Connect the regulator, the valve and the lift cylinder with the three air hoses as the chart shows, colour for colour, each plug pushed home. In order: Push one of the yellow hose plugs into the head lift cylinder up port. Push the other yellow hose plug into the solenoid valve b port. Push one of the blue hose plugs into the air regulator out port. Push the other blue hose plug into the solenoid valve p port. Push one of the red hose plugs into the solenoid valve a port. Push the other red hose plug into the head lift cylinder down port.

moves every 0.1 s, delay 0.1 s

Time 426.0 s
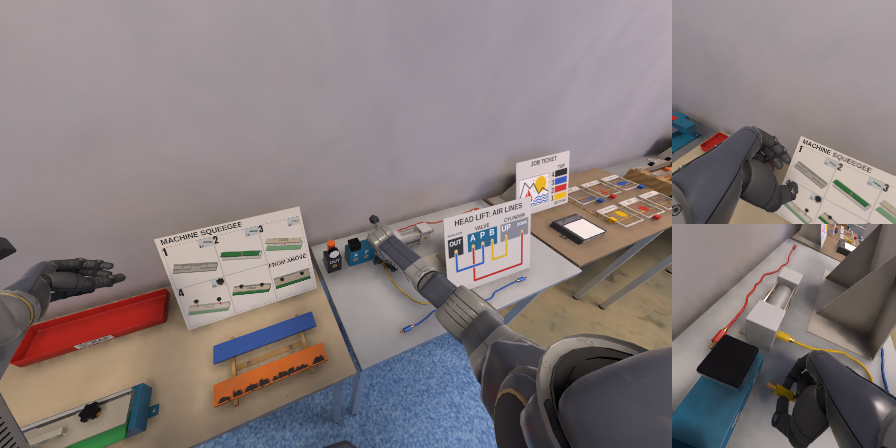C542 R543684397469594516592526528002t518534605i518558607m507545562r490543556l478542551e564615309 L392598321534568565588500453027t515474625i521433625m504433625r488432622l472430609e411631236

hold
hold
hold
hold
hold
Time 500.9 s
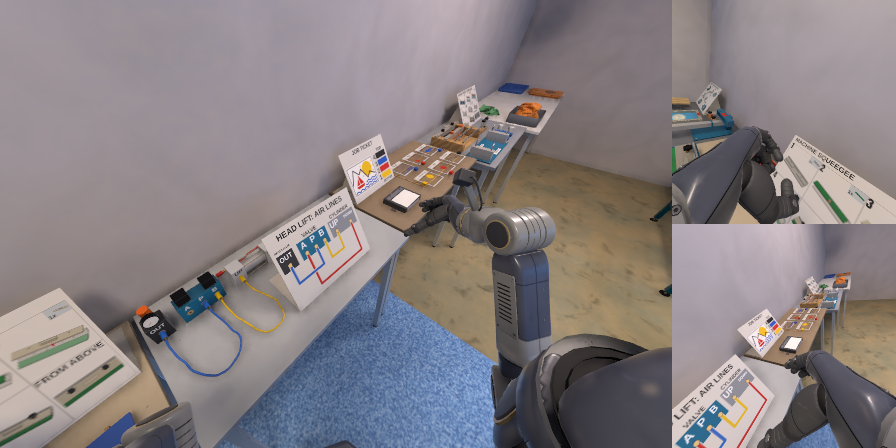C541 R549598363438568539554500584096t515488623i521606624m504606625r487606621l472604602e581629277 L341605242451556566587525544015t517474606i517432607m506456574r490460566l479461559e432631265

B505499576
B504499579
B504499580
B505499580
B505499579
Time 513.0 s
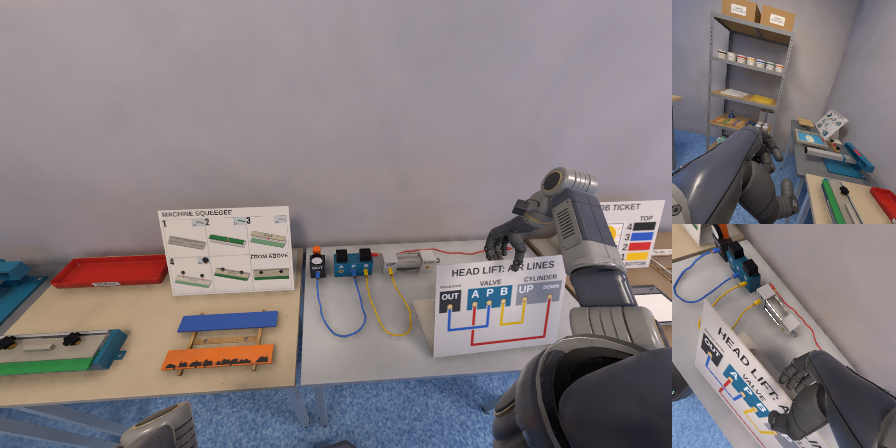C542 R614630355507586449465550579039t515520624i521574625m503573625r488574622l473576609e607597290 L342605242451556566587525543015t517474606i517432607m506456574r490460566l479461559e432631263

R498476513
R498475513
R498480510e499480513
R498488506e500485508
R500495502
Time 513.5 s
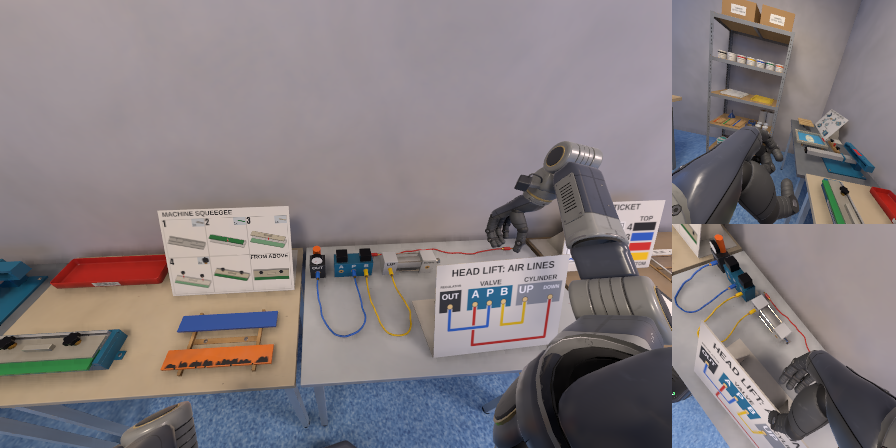C542 R613619362507586449464550579039t515520624i521574625m503573625r488574622l473576609e607588297 L342605242451556566587525543015t517474606i517432607m506456574r490460566l479461559e433631263

R500499499
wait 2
Rt500499500i500501501m501500500
Rt500493501i499509502m501492497r500494498l500499500
Rt500481501i497520501m501478480r500480487l503485496
Rt500473499i495526498m502472461r502469468l506467481
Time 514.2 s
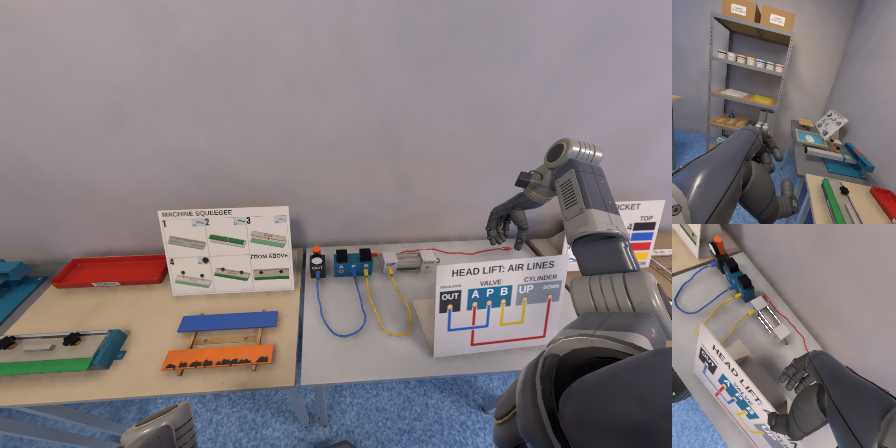C542 R613618362507586449464550579043t515516625i520580627m504568623r488570620l473575609e607586298 L342605242451556566587525543015t517474606i517432607m506456574r490460566l479461559e432631263

Rt501476497i496521496m502481457r502474454l506467463
Rr502487464l503482459
Rm500498491l501495474
Rt500498500m500500496
Ri500501500r500500498l501500498
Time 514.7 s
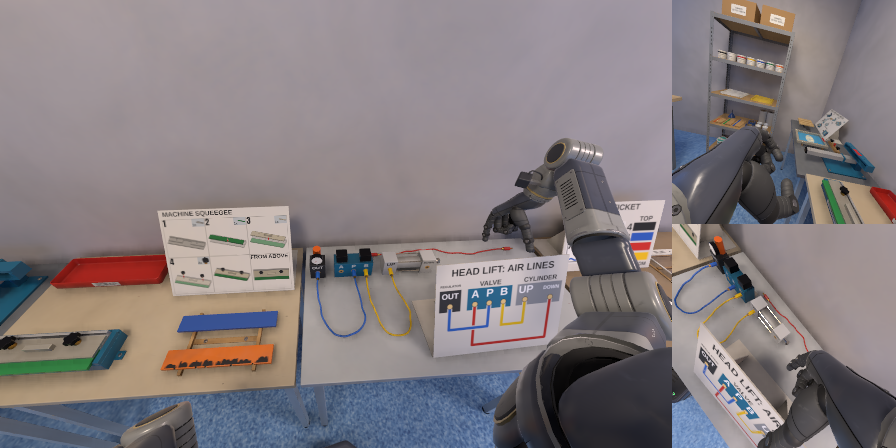C542 R613618362507586449464550579071t515488623i515605623m506543577r490539571l479538564e607586298 L342605242451556566587525543015t517474606i517432607m506456574r490460566l479461559e432631263

Rm500501498r500500498l500500498
Rr500500498l500500498
Rr500500498l500500498
Rt500503501i500492502r500501497l500501498
R502496500t500511501i500482499r500501498
R504492501t500511501i500483496
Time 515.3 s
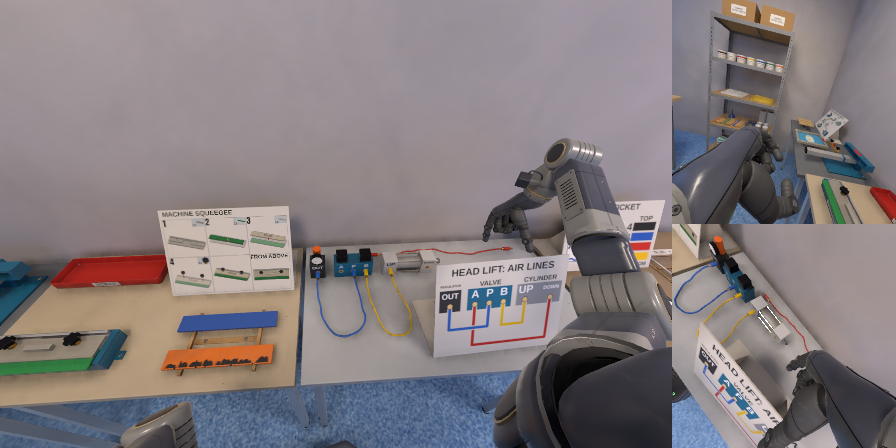C542 R613618362507586449464550579068t515490624i515601625m506544574r490540567l479539560e607586298 L342605242451556566587525543015t517474606i517432607m506456574r490460566l479461559e432631263

R506488502t500511500i500486489
R508487502t500509496i501488485
R507487502t500511489i501489488
R506489501t501512483i501490494
R503494500t501510486i501491499
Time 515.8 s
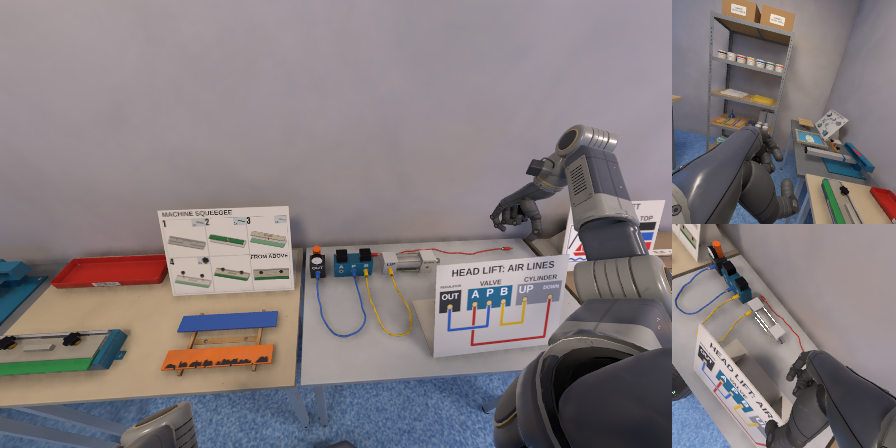C542 R617612364507586449464550579035t516510617i516575608m506544574r490540566l479539560e606580301 L342605242451556566587525543015t517474606i517432607m506456574r490460566l479461559e432631263

Rt501511492i501495500
Rt500511498i500497500
Rt500504499i501494498m500500499r500500499l500500499
Rt500499500i500499500m500500501r500501500l500499500
Rt500499500m500500501
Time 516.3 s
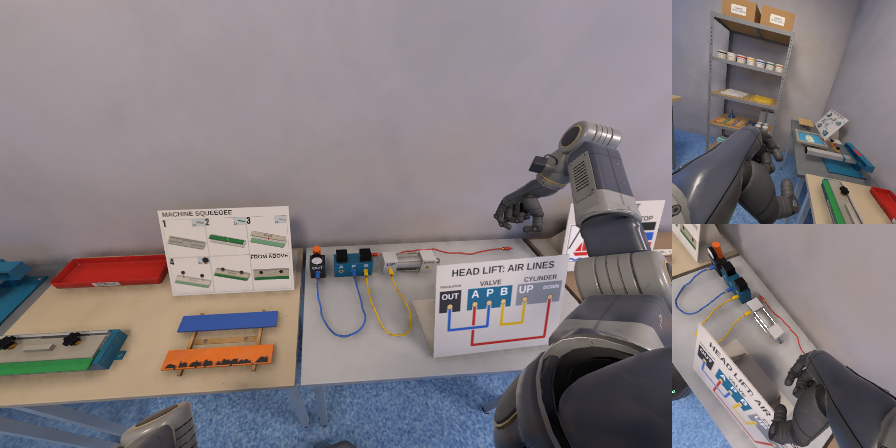C542 R617611364507586449464550579016t517523606i518566607m506544574r490540566l479539559e606579301 L342605242451556566587525543015t517474606i517432607m506456574r490460566l479461559e432631263

Rt500503499i500498499m501500500 B500500501
Rt500502500i499501500m500500499 B502503508
Rt500504499i500497499r500500499l501501499 B505510523
Rt501501500i500502501r500499500l501501500 B509517540
Rm500500501 B511523553
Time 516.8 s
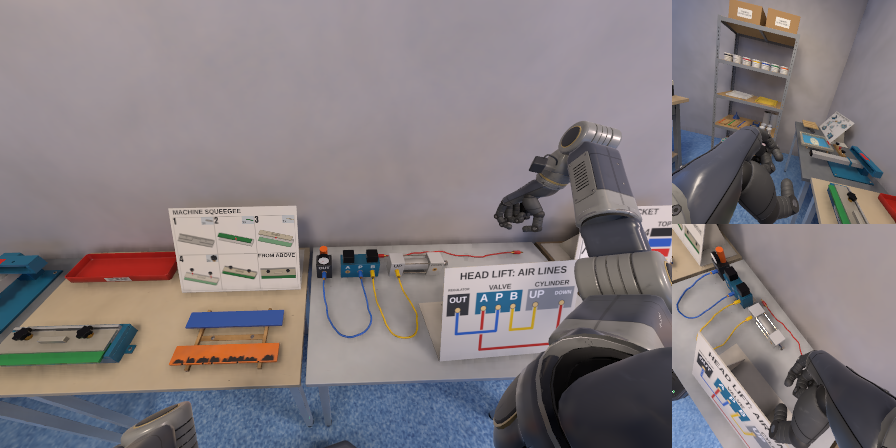C542 R617611364507586449464550579014t517526606i518565607m506543574r490541566l479539559e606579300 L341604242450556566586525544015t517474606i517432607m506456574r490460566l479461559e432631264

Rt500500501 B513526562
B514528566
B513527565
B512525558
B510519546
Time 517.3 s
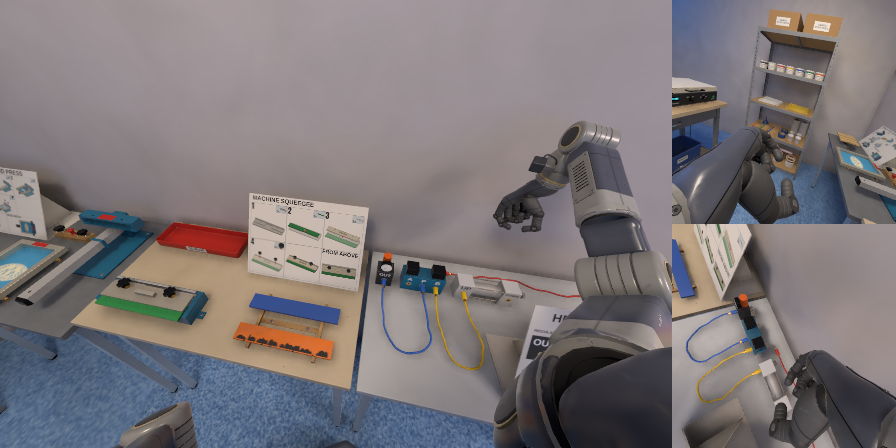C542 R618611364508585449464550579014t517526607i518567608m506543575r490540566l479539560e610579298 L342606242451557566587525543015t517474606i517432607m506456574r490460566l479461559e436631263

B506513531
B502506515
hold
hold
hold
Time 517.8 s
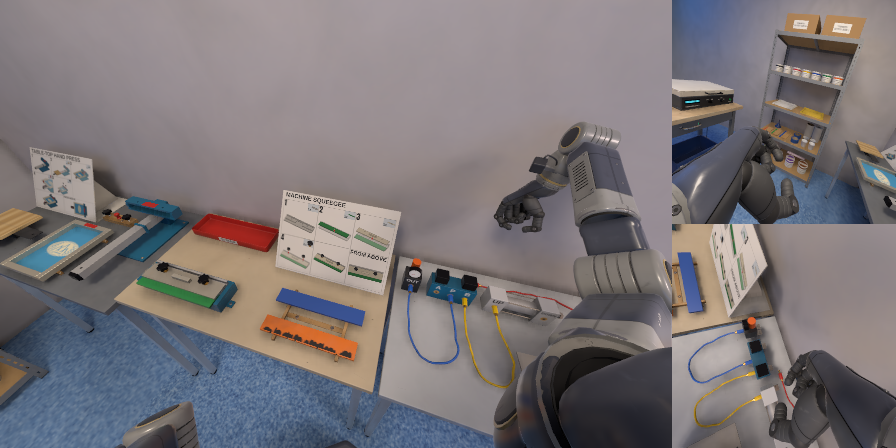C541 R618611365508586449465550579014t517526607i518567608m506543575r490540566l479539560e607579303 L343605243451556566587524543015t517474606i517432607m506456574r490460566l479461559e434632264

hold
hold
hold
hold
hold
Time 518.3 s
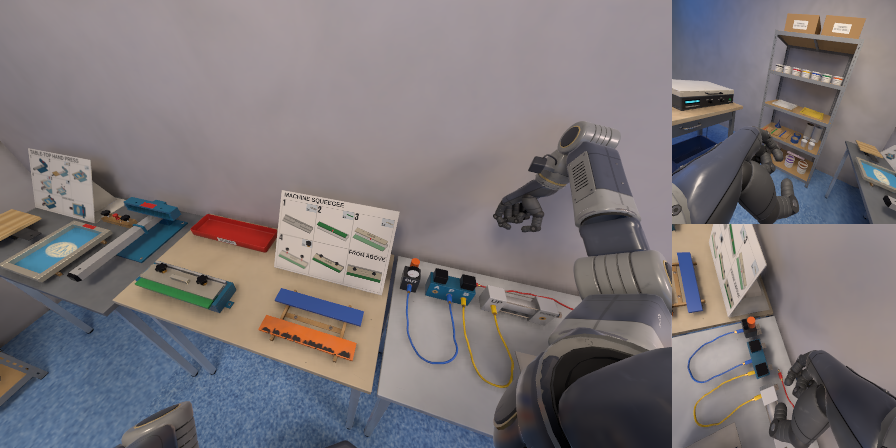C541 R618610365508586449465550579014t517526607i518567608m506543575r490540566l479539560e607579303 L342606243451556566587524544015t517474606i517432607m506456574r490460566l479461559e434631264

hold
R502506502501502501500
R502510502502505501500
R503518504503509502500
R505525506505513502500
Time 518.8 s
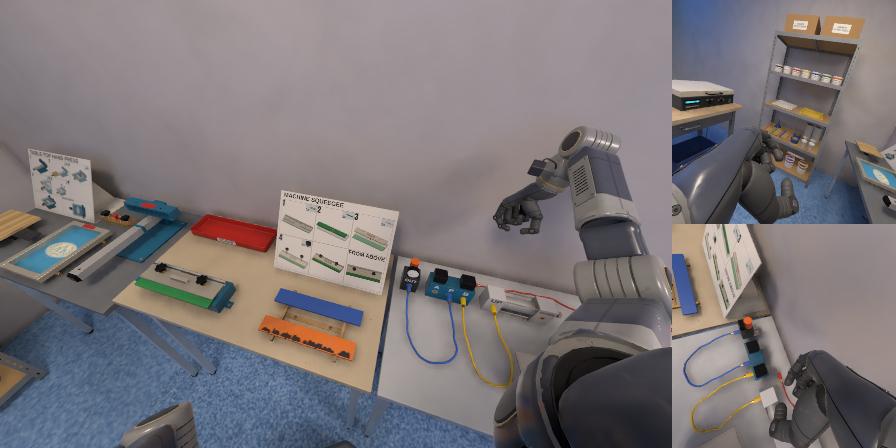C541 R618613365504587451468548582014t517526607i518567608m506543575r490540566l479539560e607581302 L342606243451556566587524543015t517474606i517432607m506456574r490460566l479461559e434631264

R507532506506515503500
R508536507507515503500
R508539508507516502500
R507539508507516502500
R507539508507516501500
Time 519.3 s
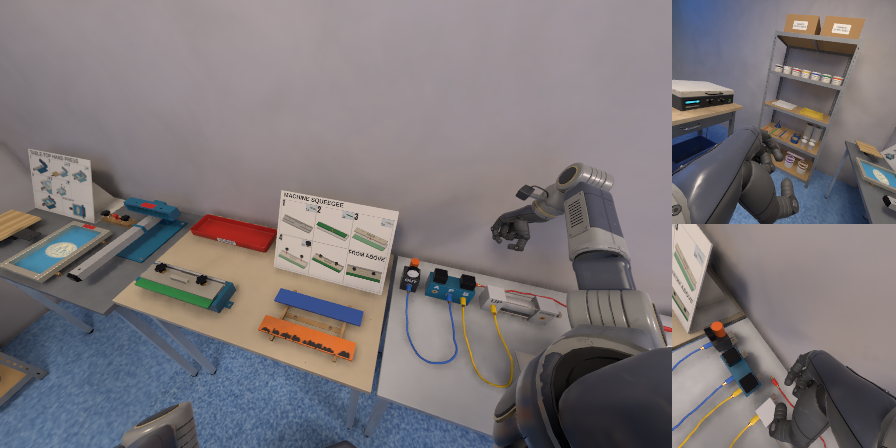C541 R621631369487592462491537593014t517526607i518567608m506543575r490540566l479539560e607593296 L342605243451556566587525543015t517474606i517432607m506456574r490460566l479461559e433631264

R507540508507516501500e497523485
R507540509507516500500
R507540508508516500500
R507540508508516500500
R507540508507516499500
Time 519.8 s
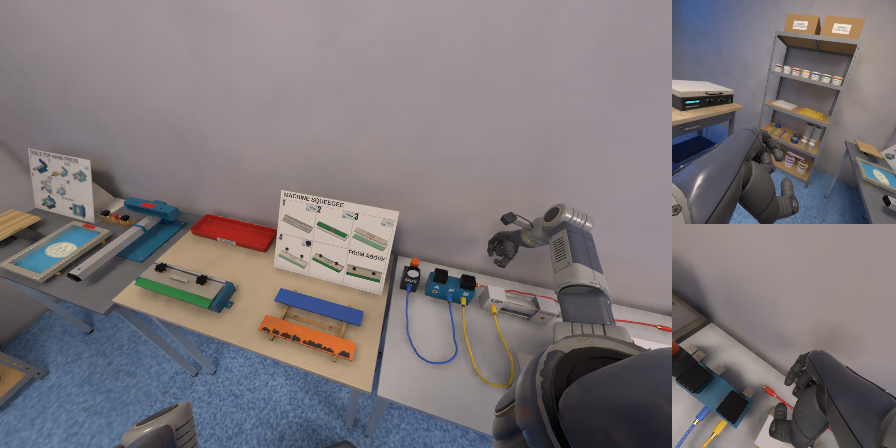C541 R623650373478595479517525595014t517526607i518567608m506543575r490540566l479539560e604606289 L342605243451556566587525543015t517474606i517432607m506456574r490460566l479461559e433631264

R507539508507516498500
R507538508507516498500
R506533507507515498500
R505528506506513498500
R504521504505510498500
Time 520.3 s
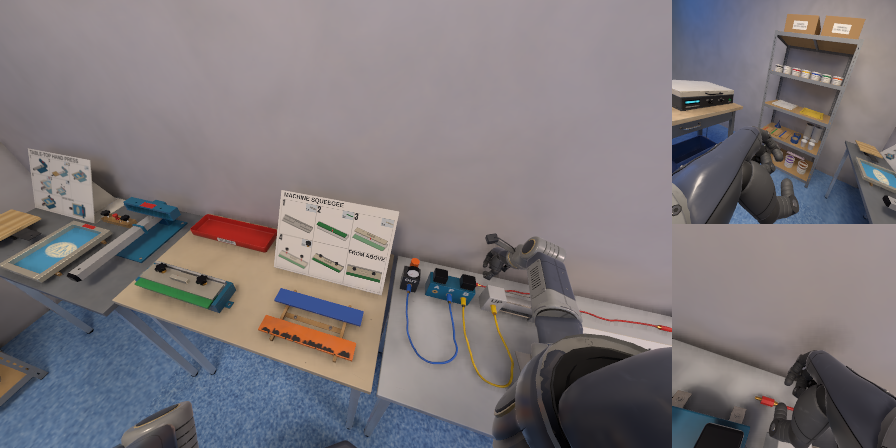C541 R627670378477597500547511587014t517526607i518567608m506543575r490540566l479539560e597617284 L342605243451556566587525543015t517474606i517432607m506456574r490460566l479461559e433631264

R503514503503506498500
R502508502501503499500e500501497
hold
hold
hold
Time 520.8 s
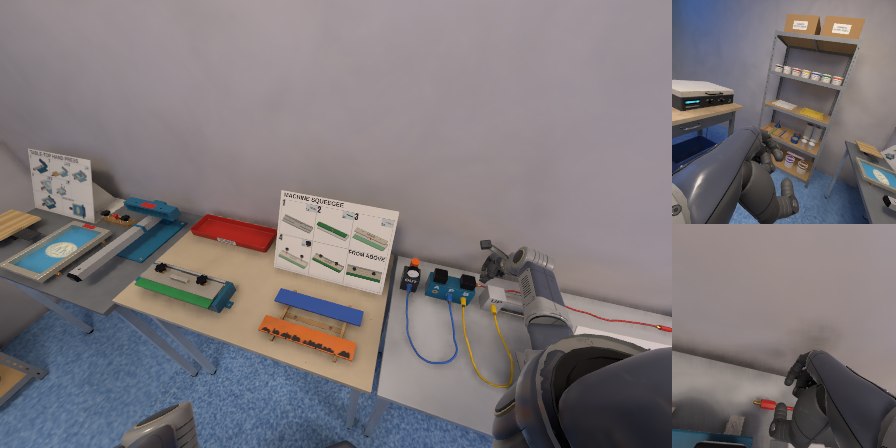C541 R628675379479598506554507584014t517526607i518567608m506543575r490540566l479539560e595620283 L342605243451556566587525543015t517474606i517432607m506456574r490460566l479461559e434631264

hold
R501502502
R501503503
R502504504
hold
R502503502
hold
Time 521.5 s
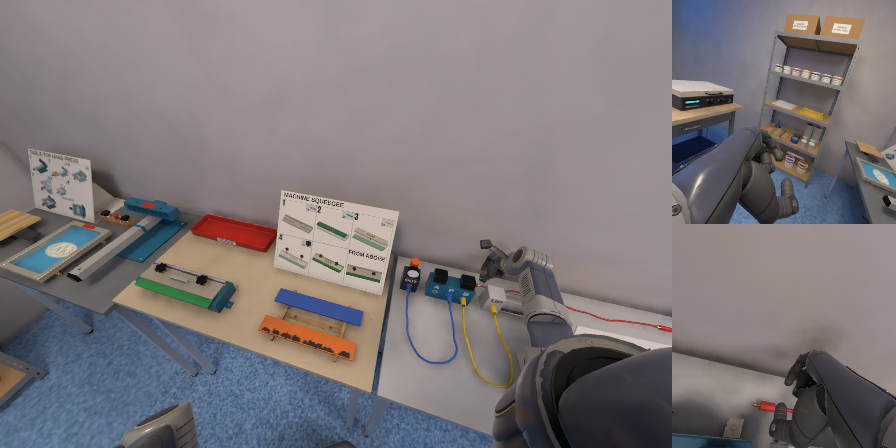C541 R628676379479598506554507584014t517526607i518567608m506543575r490540566l479539560e595619284 L342605243451556566587525543015t517474606i517432607m506456574r490460566l479461559e434631264

hold
R500509501500501500500
R499517501499501500500
R498526500498502500500
R498531500
R498529501499501500500
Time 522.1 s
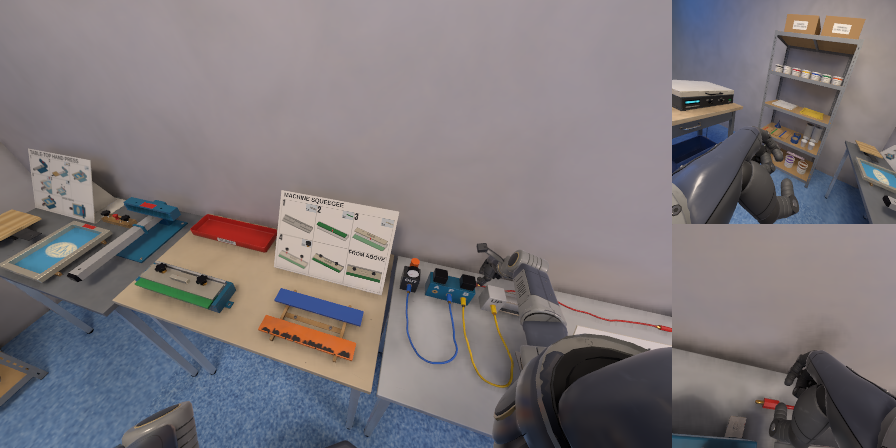C541 R627681379479598505556508582014t517526607i518567608m506543575r490540566l479539560e594619285 L342605243451556566587524543015t517474606i517432607m506456574r490460566l479461559e434631264

R499523501
R500515501
R501509501
hold
hold
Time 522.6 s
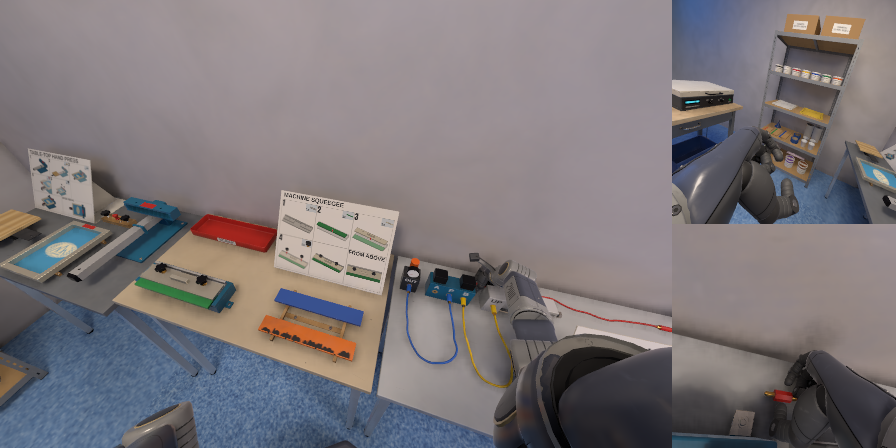C541 R626691379479598504557509582014t517526607i518567608m506543575r490540566l479539560e591620288 L342605243451556566587525543015t517474606i517432607m506456574r490460566l479461559e434631264

hold
R501503501
R501504501
hold
R501503502
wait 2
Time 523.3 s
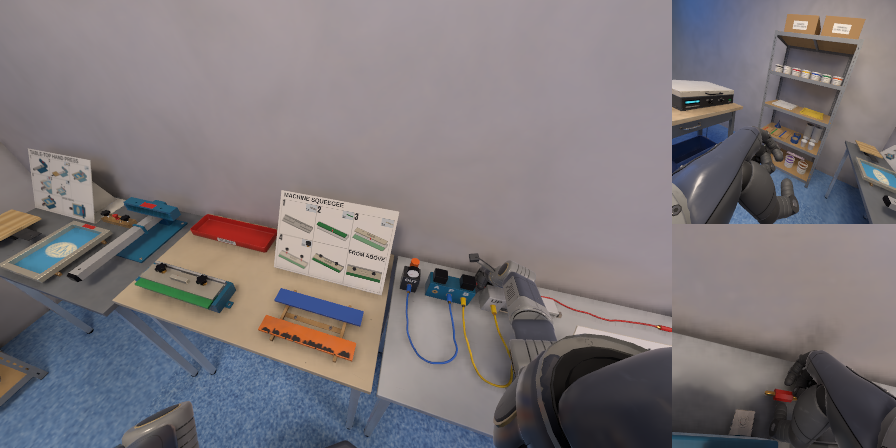C541 R626692379479598504557509582014t517526607i518567608m506543575r490540566l479539560e591620288 L342605243451556566587525543015t517474606i517432607m506456574r490460566l479461559e434631264

R501504501i499501500
hold
R501504501
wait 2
Rt500505500i500496501
hold
Rt501504500i501496501
Ri501495500
Rt500501500i500495500
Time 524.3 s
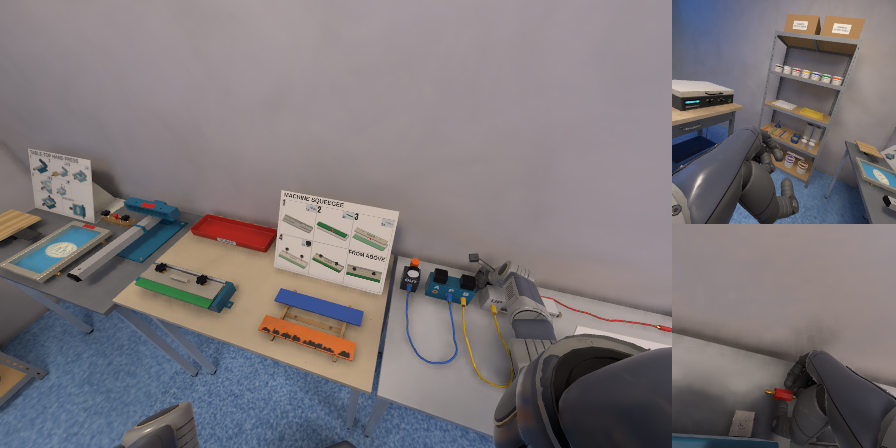C541 R626692379479598504557508582008t517530607i518564608m506543575r490540566l479539560e591620288 L342605243451556566587525543015t517474606i517432607m506456574r490460566l479461559e434631264

Rt500502500i500495500
Rt500503499i500495500
Rt501503497i501496498m500500499
Rt501512493i502488493m500500497r500500498l500500498
Rt502521488i504482487r500500497
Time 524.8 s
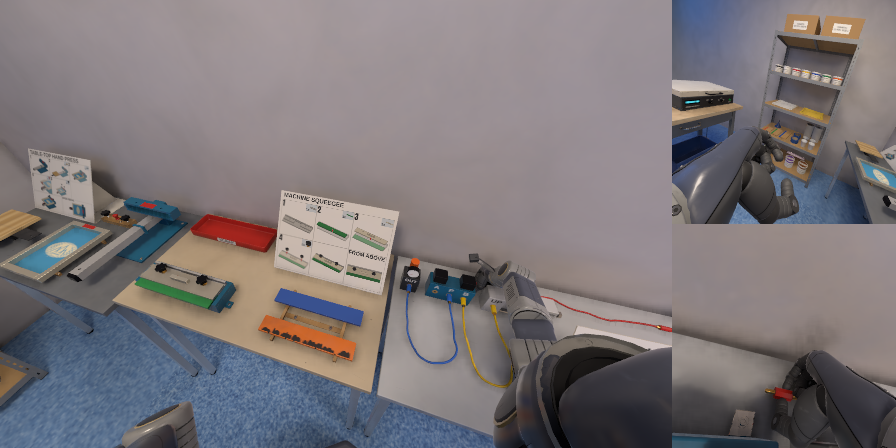C541 R626692379479598504557509582004t518532606i518559608m506543574r490540566l479539560e591620288 L342605243451556566587524543015t517474606i517432607m506456574r490460566l479461559e434631264

R501503502t503522487i505481486m500500497r500500497l500500497
Rt502520490i504482490m500500497r500500497
Rt502515493i503486493m500500497r500500497l501501498
Rt501510496i502490496m500500497r500500497l501501498
Rt501512494i502488494m500500497r500500497l500501498
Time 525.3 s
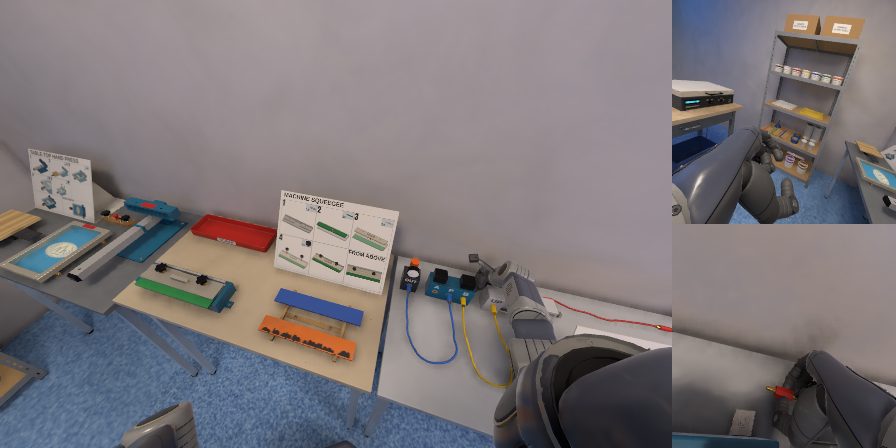C541 R626692379479598504557509582001t518534606i518558607m507544569r490540562l479540556e591620288 L342605243451556566587524544015t517474606i517432607m506456574r490460566l479461559e434631264

R501500502t501511494i502489494m500500497r500500497l500500498
R501495501m500500497r500501497l500500498
R502485501501501501500t501510495i502490495m500500497l500501498
R501474502l500501498
R501467502500500501500m500501498r499501499e509498489
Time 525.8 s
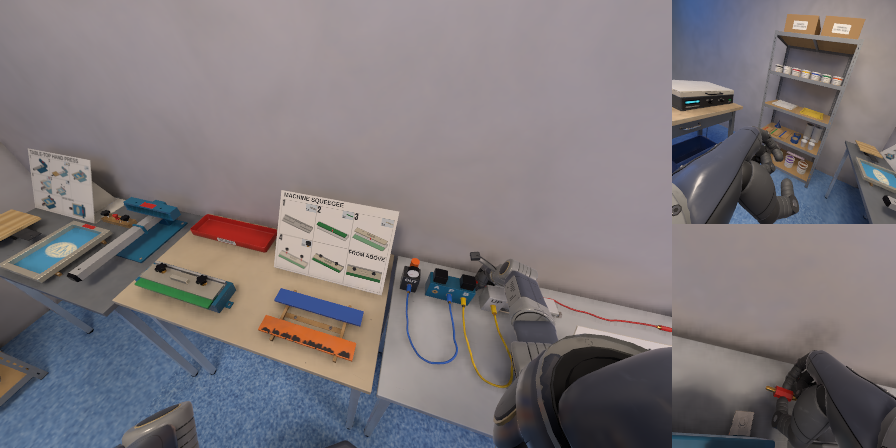C541 R626688379478598505557509582002t518534606i518558607m507544565r490540558l479541553e592620286 L342605243451556566587525543015t517474606i517432607m506456574r490460566l479461559e434631264

R501464501500500502500t501512494i503488494
R501461499501501503500t501514492i503486492m500501499r500501499
R501459497503503503500t502516491i501484490r500502499
R501456493504505504500t503519489i499483488
R501454489504506506500t503521487i503481486
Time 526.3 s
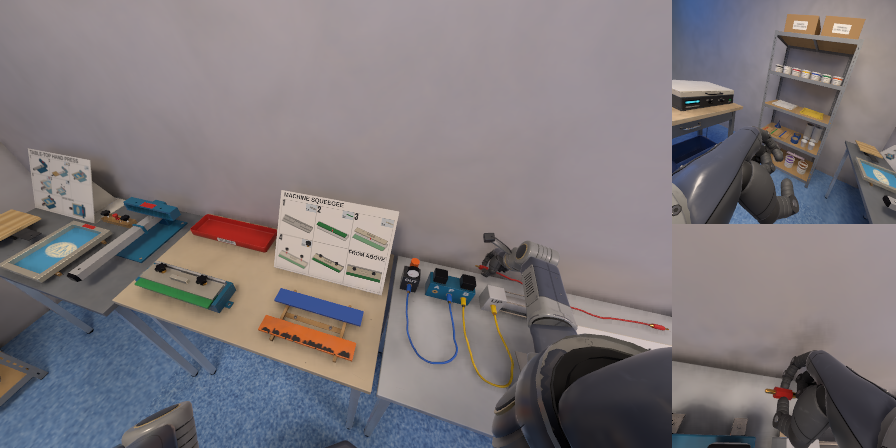C541 R626667378476597508559508580002t517534606i520557607m507545563r490542556l478542551e595620281 L342605243451556566587525544015t517474606i517432607m506456574r490460566l479461559e433631264

R501452488505507507500t503523486i505479485e507499487
R501451488506508507500e507498488
R501451487506509506500t503522486e506498490
R501452487506509506500e506497493
R501451487507508506500e507495495
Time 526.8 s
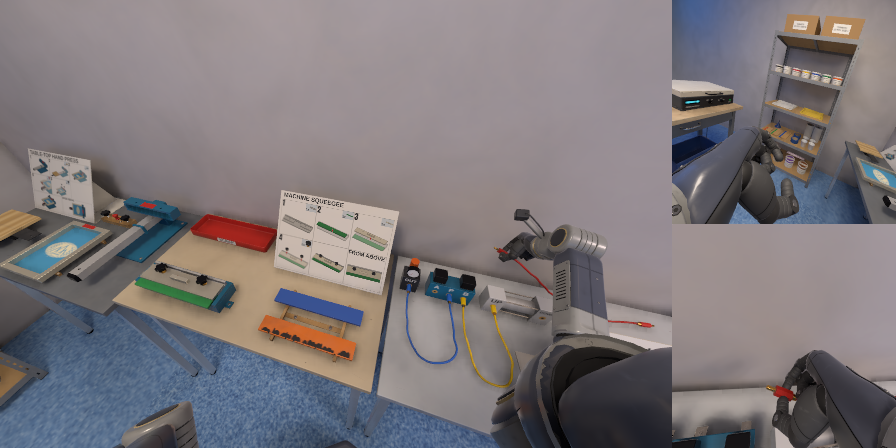C541 R626639372468592523569507572002t518535606i518557607m507545562r490543556l478542551e598621274 L342605243451556566587525544015t517474606i517432607m506456574r490460566l479461559e433631264

R501451487507508506500
R500452487507507506500
R500453486507507506500
R496454482507506505500
R492457478507505504500e508493494
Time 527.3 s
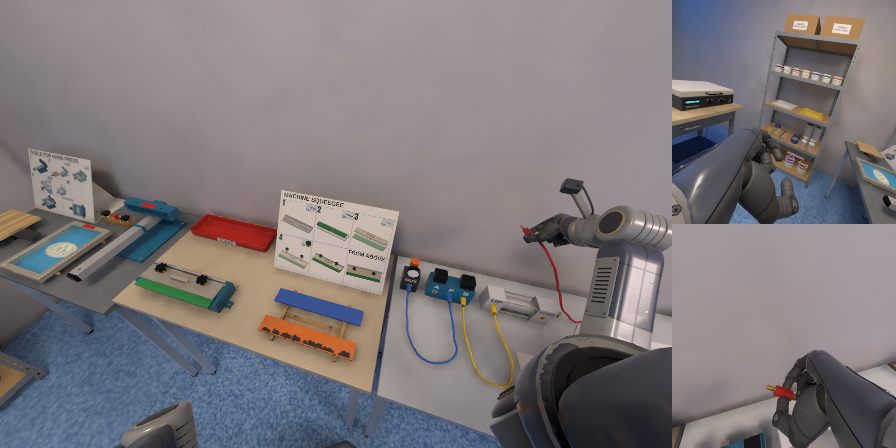C541 R626611364463584540579505561001t518535605i518558607m507545562r490543556l478542551e601619272 L342605243451556566587525544015t517474606i517432607m506456574r490460566l479461559e433631264

R489459475507504504500e509493492
R486461473506503504500
R485462472506502504500
R486461472507502504500
R486461472507502504500
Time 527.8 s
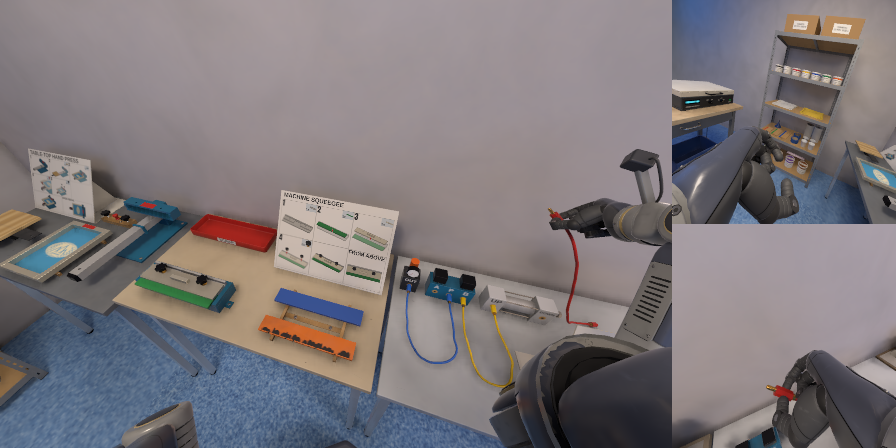C541 R619587350462575554583503555001t518535605i518558607m507545562r490543556l478542551e604616269 L342605243451556566587524544015t517474606i517432607m506456574r490460566l479461559e433631264

R485462472507502503500e514483497
R485465473506502503500e515482496
R485470476505503503500
R484485483503504501500
R483507493501507498500
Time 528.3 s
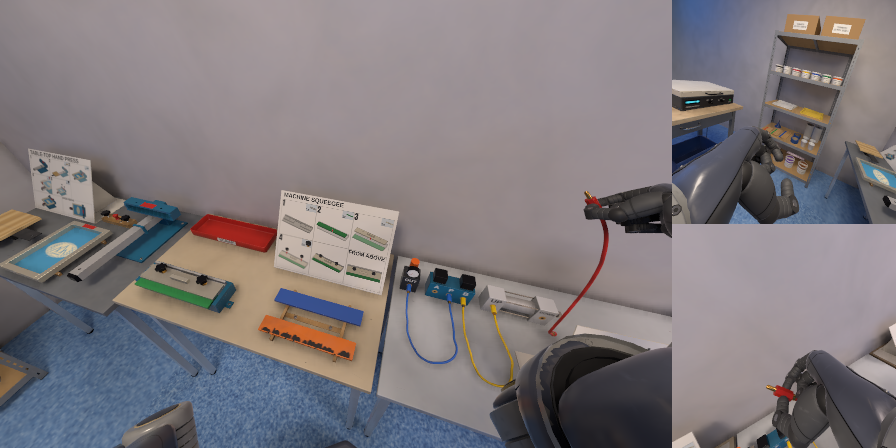C541 R610567334462565565586501550001t518535605i518558607m507545562r490543556l478542551e609610267 L342605243451556566587525544015t517474606i517432607m506456574r490460566l479461559e434631264

R483527502497509497500
R482542508494511496500t503520488i505480485
R481549511493512495500t502518490i504482487e478525496
R481550511493512495500t501513493i503485490r500501499l500501499e475525496
R481550510493513496500t502516492i504483489e473524498
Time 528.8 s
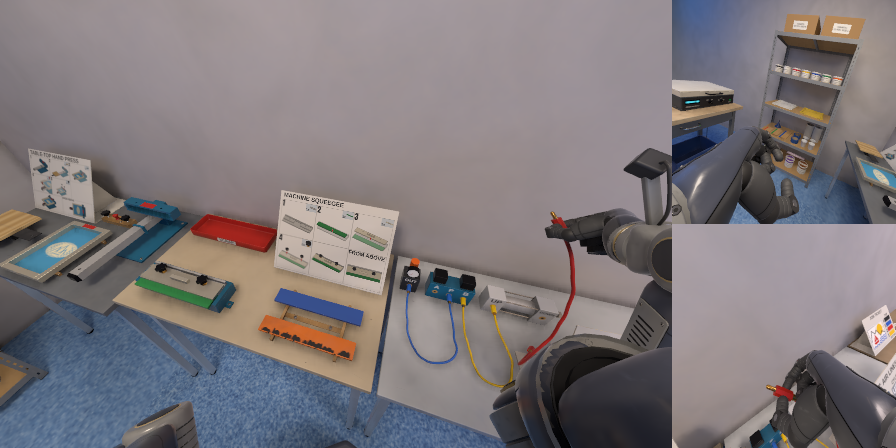C541 R601581334478571567594497534001t518535606i518558607m507545562r490543556l478542551e601619265 L342606243451556566587525543015t517474606i517432607m506456574r490460566l479461559e434631264

R481550510493513496500t501514493i503485490e472522499
R482550510492513496500t501512495i502487492e473519499
R482550511492513496500t501511494i503488492e474516500
R483550511492513497500t501510495i502489493e475514500
R484550509492513497500e478511500
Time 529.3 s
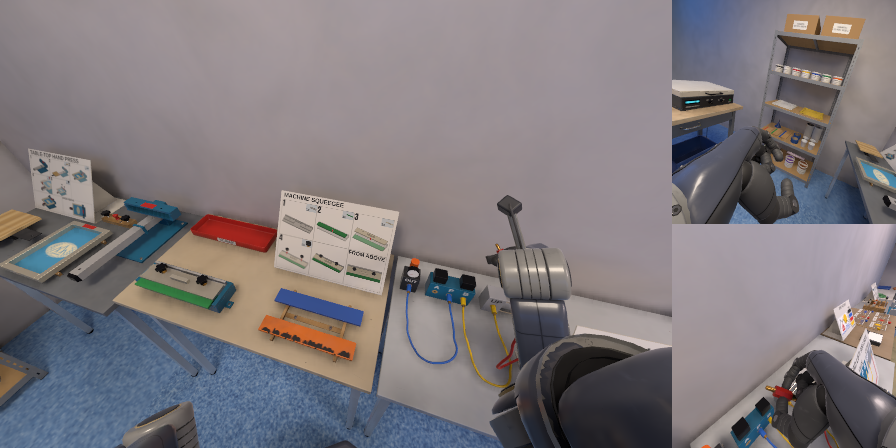C541 R591608339499580560599493511002t518534606i519557607m507545562r490544555l478543550e584632263 L342606243451556566587524543015t517474606i517432607m506456574r490460566l479461559e434632264

R486550507492512496500
R489550505491511497500e472511496
R492550504491510497500e474509497
R494551503491510497500e484505499
R495550503491510497500e494502504
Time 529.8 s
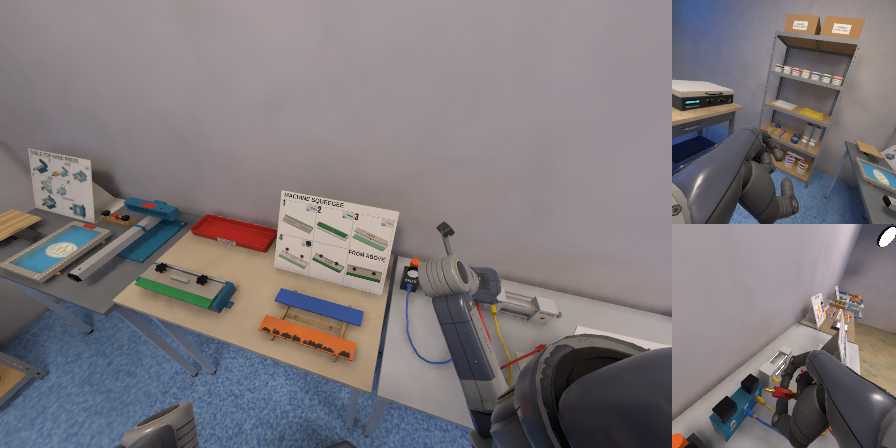C541 R584634341516588545599487490002t518534606i523557607m507545562r490544555l478543550e569638260 L342606243451556566587525544015t517474606i517432607m506456574r490460566l479461559e434632264

R495550503491510498500e500499509
R494550502491510498500t502512494i499488493r500500501e504498514
R494549502491510498500t502514493i499486491e505497519
R494548503491510499500t503517491i502484490e505496523
R495548504491510500500t502519489i504483489e503495525
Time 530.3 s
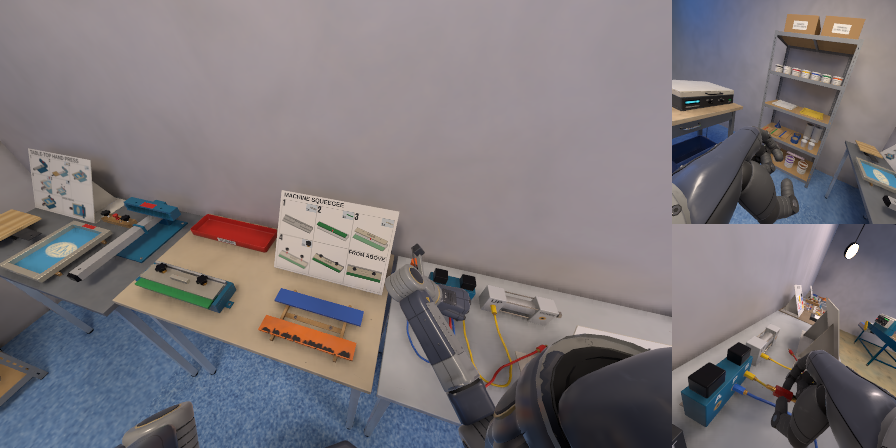C541 R581661341528593525594479475002t519533607i519557607m507545562r490543556l478543550e568638265 L343605243451556566587525543015t517474606i517432607m506456574r490460566l479461559e434632264

R497545505493508500500t502521487i504481487e501495524
R499539506495505500500t502523485i505480485
R501529506497503500500
R501519505t502523486
R502510504
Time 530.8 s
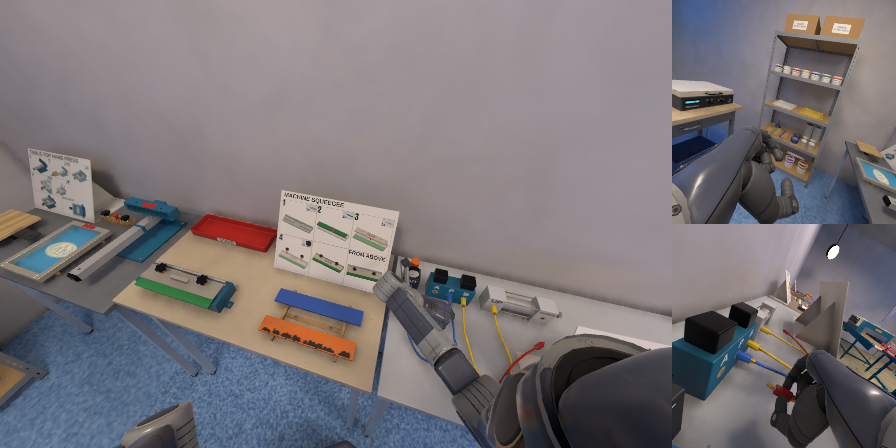C541 R579683343532594511590474465002t520534606i519557607m507545562r490543556l478543550e568636276 L343605243451556566587525543015t517474606i517432607m506456574r490460566l479461559e434631264

R501505502t501521488i504481487
Rt500517491i503484490m500501499r499500499
Rt500512494i503488493m500501498r499501498l500500499
Rt500510495i502490494m500500499
Rr500500499
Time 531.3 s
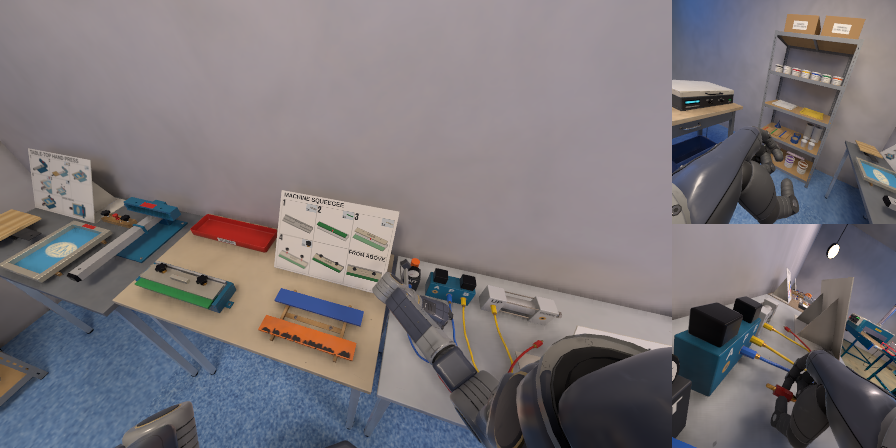C541 R579685344531594511590474465003t519534606i518557607m507546561r490544555l478543550e568636277 L342605243451556566587525543015t517474606i517432607m506456574r490460566l479461559e434631264

R501502501m500500501r500499501l501499501
hold
hold
hold
hold
